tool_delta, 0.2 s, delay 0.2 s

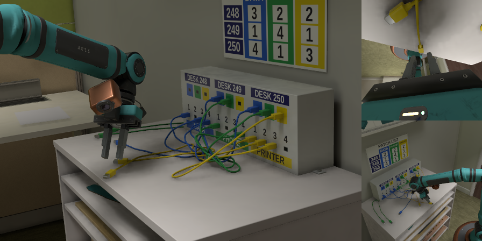R -191 383 1278, -17 86 -49, 94 -1 -34, 28. Camera 436, -1 24 97, 100 6 0

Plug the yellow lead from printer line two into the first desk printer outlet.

R500500506500499500500
